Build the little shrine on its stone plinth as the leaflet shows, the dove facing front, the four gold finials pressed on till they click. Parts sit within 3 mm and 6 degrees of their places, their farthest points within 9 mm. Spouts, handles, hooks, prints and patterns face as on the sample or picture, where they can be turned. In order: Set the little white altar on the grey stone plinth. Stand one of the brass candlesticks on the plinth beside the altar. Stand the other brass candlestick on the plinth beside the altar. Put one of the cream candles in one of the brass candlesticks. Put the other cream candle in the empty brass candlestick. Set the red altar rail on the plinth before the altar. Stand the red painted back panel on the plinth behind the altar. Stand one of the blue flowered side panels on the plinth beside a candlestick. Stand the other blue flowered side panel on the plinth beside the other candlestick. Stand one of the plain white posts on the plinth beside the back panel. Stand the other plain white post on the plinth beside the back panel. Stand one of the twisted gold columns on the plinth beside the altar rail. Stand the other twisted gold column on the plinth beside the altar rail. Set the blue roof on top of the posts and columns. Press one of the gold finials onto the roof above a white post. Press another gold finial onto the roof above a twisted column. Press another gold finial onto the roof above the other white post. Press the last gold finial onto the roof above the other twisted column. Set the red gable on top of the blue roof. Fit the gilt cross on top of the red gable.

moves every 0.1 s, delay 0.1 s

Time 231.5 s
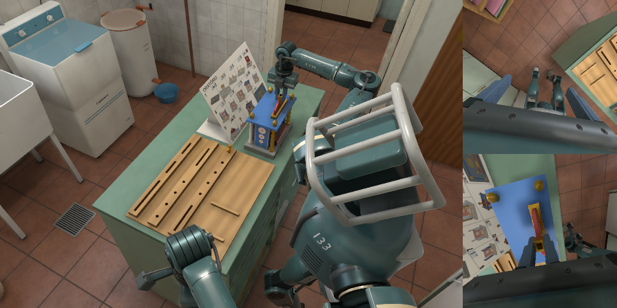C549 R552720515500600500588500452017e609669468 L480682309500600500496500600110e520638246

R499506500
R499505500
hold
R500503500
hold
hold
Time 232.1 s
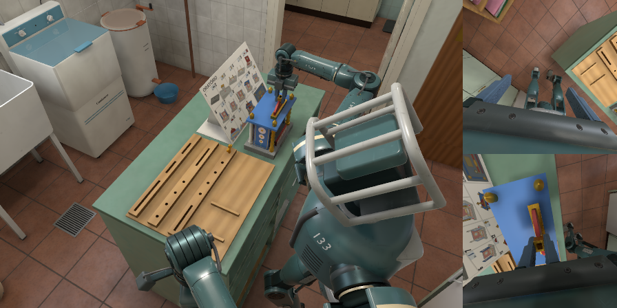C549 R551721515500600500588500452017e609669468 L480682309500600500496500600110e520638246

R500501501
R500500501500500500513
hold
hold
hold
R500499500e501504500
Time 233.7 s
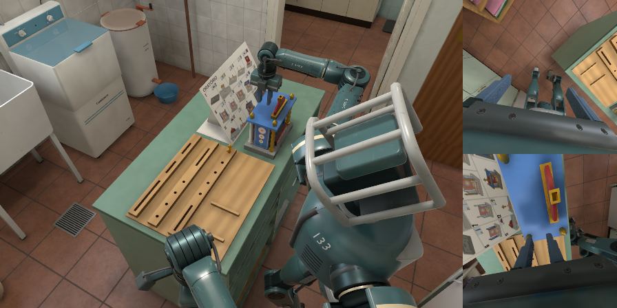C549 R530716503500600500588500452027e597669475 L480682309500600500496500600110e520638246

R463534483
R465537486
R467540488500501501500
R469541488
R472539490
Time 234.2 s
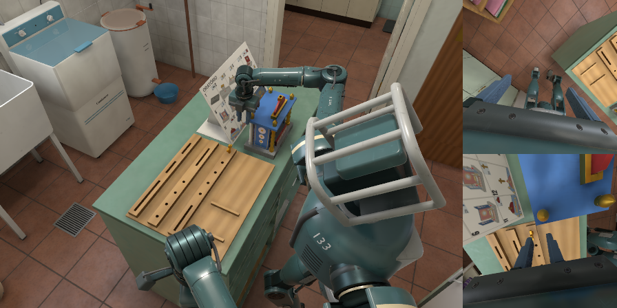C549 R510735495500600500587500451027e581672481 L480682309500600500496500600110e520638246

R475537491
R481532493
R487526495
R493517497
R496512499
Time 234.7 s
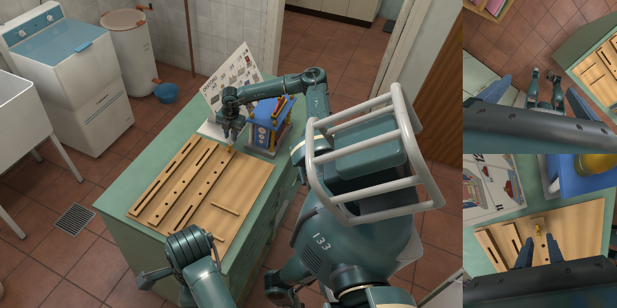C549 R499752492500600500587500451027e570676483 L480682309500600500496500600110e520638246

R498508500
R499506500
hold
R500502500
hold
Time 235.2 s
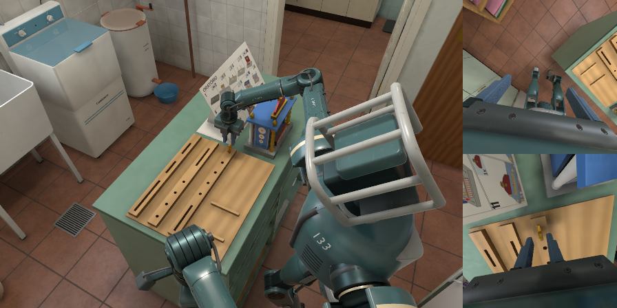C549 R498755492500600500587500451027e569676483 L480682309500600500496500600110e520638246

hold
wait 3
R500504499
R500508499
R500512499
R500513500
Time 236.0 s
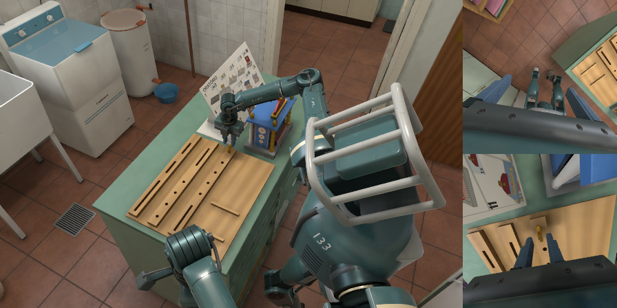C549 R499758492500600500587500451027e568677483 L480682309500600500496500600110e520638246

R501514500
R501514500
R500512500
R499508500
R500504500
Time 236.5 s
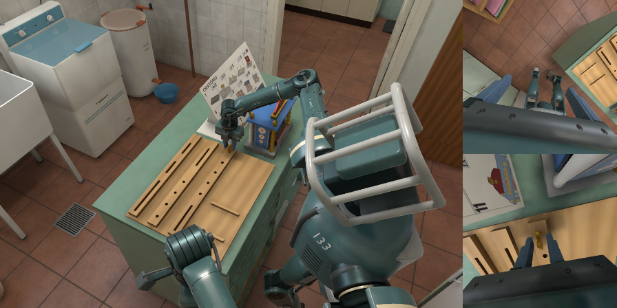C549 R499765492500600500587500451027e566678484 L480682309500600500496500600110e520638246

hold
hold
R500500500500500500474
hold
hold
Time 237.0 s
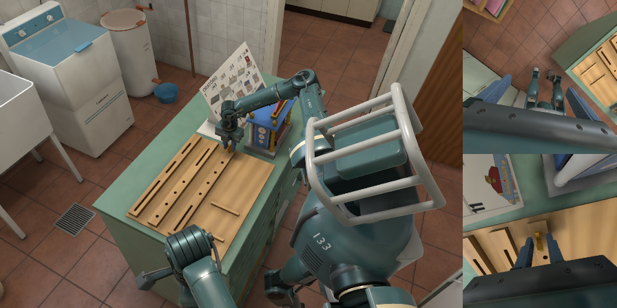C549 R499765492500600500587500451020e566678484 L480682309500600500496500600110e520638246

hold
hold
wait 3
R500499500
R500495500
R500490500
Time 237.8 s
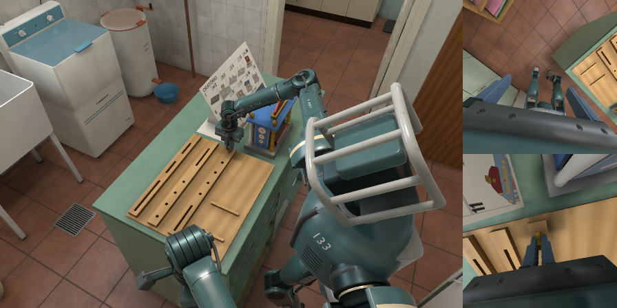C549 R499765492500600500587500451008e566678484 L480682309500600500496500600110e520638246

R500487500
R500484500
R501479504e509500500
R504472510
R508465518
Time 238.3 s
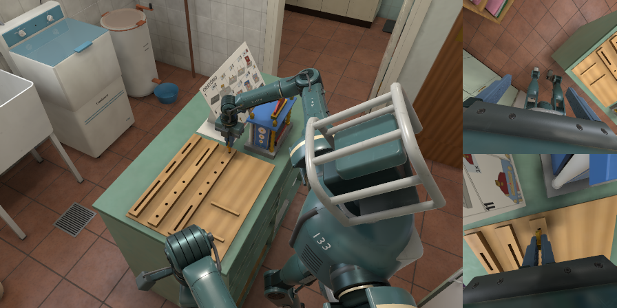C549 R499754493499600500587501451008e570677483 L480682309500600500496500600110e520639246

R511459525
R514456528
R516456528
R521457526
R526459523e519497496
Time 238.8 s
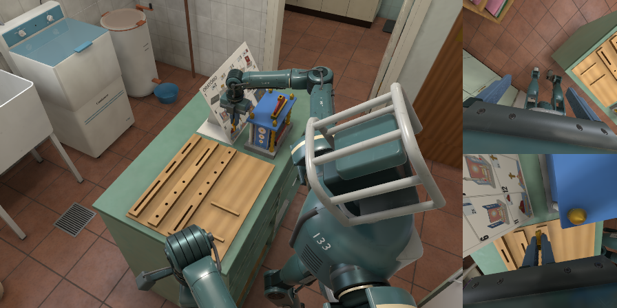C549 R507734505499600500587501451008e579673482 L480682309500600500496500600110e520638246

R531461519e521497495
R536464515e525496493
R540466512
R543468509
R545471506e530487486
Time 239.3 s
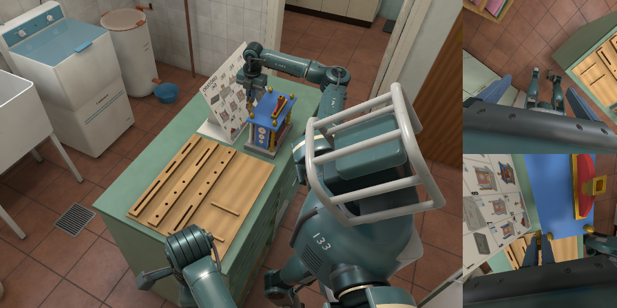C549 R526714513499600500587501451008e593670477 L480682309500600500496500600110e520638246

R545473505e528481484
R540478504e525476482
R533484504e519480484
R525490503
R518495503
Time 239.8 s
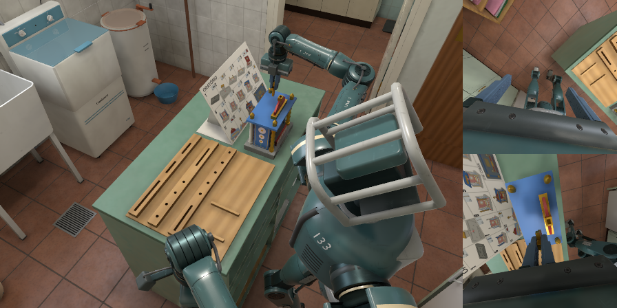C549 R547702515499600500587501451008e605661468 L480682309500600500496500600110e520639246

R512500502
R509503501
R505504500
R502504500
R500504500
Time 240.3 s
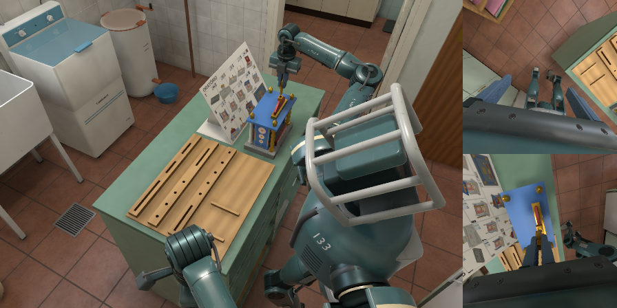C549 R552703516499600500587501451008e607661467 L480682309500600500496500600110e520639247

hold
R500501500
hold
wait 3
R500501500
R500503500
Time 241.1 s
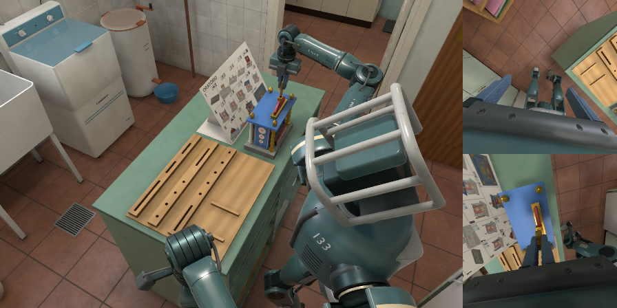C549 R552704516499600500587501451008e607662467 L480682309500600500496500600110e520639247

R500504500500499500500
R500505500
R500505500
R500505500
R500505501
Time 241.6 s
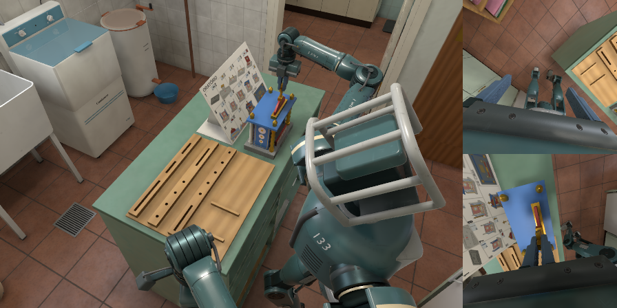C549 R552706515499600500588501452008e608662467 L480682309500600500496500600110e520639247

R500506501
R500506500
R500507500
R500507500
R500507500
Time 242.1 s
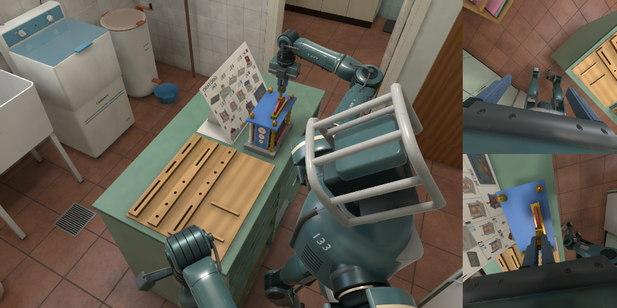C549 R552708516499600500588501452008e608663467 L480682309500600500496500600110e520639247

R500507500
R500507500
R500506500
hold
hold
R499503500
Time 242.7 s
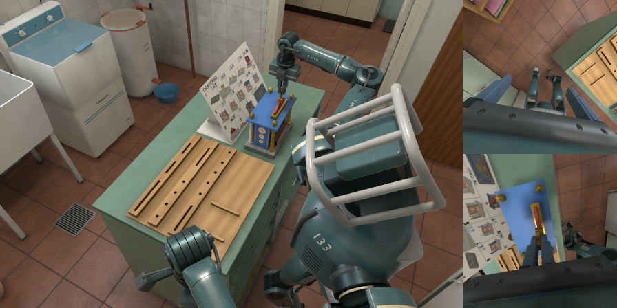C549 R552710515499600500588501452008e608663467 L480682309500600500496500600110e520639246

R500500500500500499513
hold
hold
hold
R500498500
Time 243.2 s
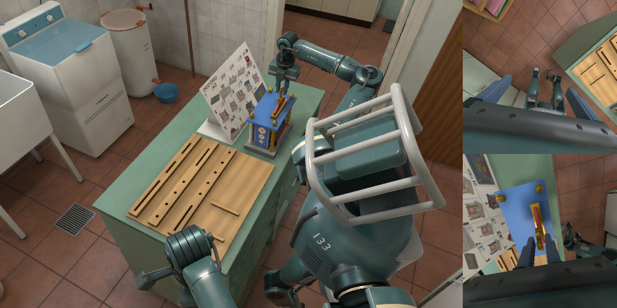C549 R552710515500600500588500452021e608663467 L480682309500600500496500600110e520639247

R499493501
R499485501
R500476500
R499470498500500500508e497493500
R493472487e498495500
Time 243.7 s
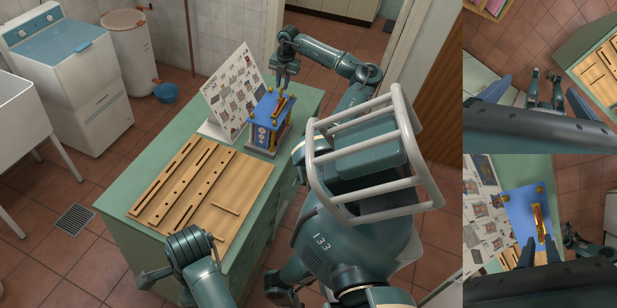C549 R552700515500600500588500452023e607660467 L480682309500600500496500600110e520638247

R486478474500500500516
R481488463
R479496457500500500512
R477500455499500501500
R477500455499500501512
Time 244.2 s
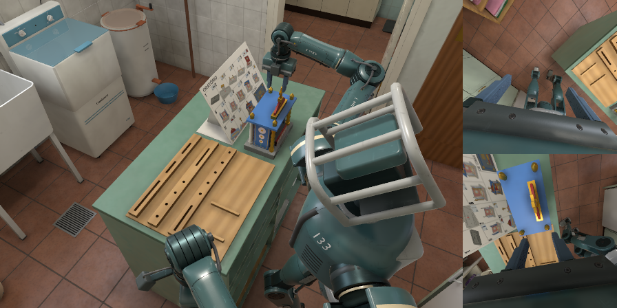C549 R542694497500600501588501452049e607658466 L480682309500600500496500600110e520638246

R477500455
R477501456500500500510
R479501460
R483501466
R488500476
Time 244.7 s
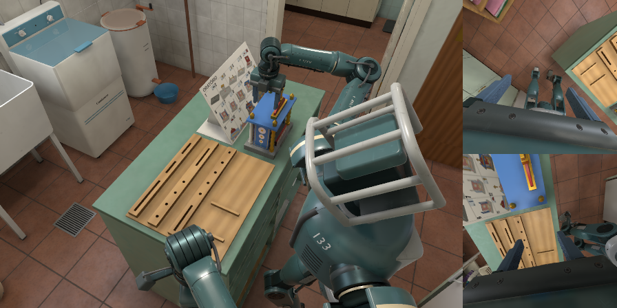C549 R530694476500600502588501452068e603656468 L480682309500600500496500600110e520638246

R492500485
R496500493
R499500498499500501503
hold
hold
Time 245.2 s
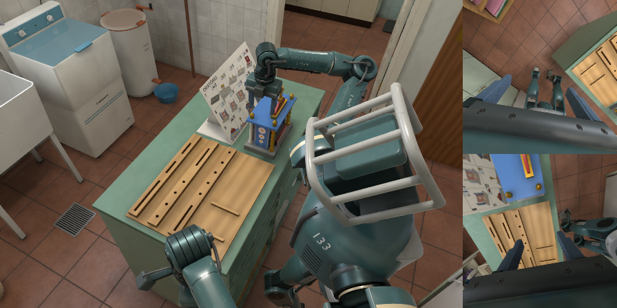C549 R528694472499600501588501452068e601656469 L480682309500600500496500600110e520638246

hold
hold
hold
hold
hold
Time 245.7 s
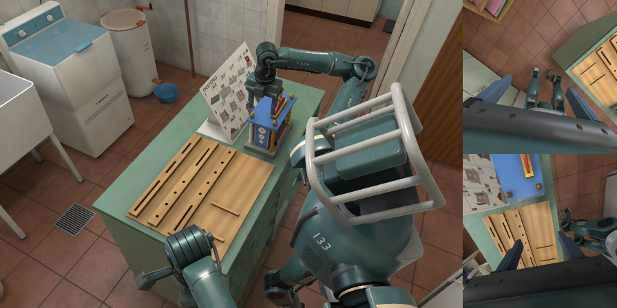C549 R528694472499600501588501452071e601656469 L480682309500600500496500600110e520638246

hold
hold
hold
hold
hold
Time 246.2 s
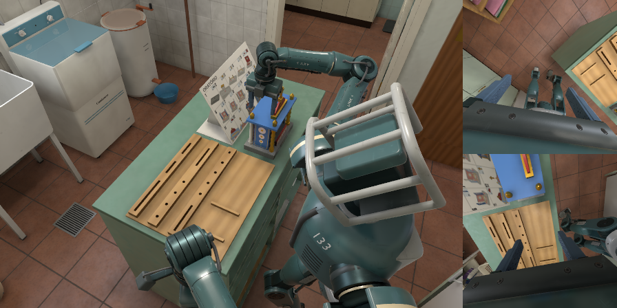C549 R528694472499600501588501452071e601656469 L480682309500600500496500600110e520638246

done
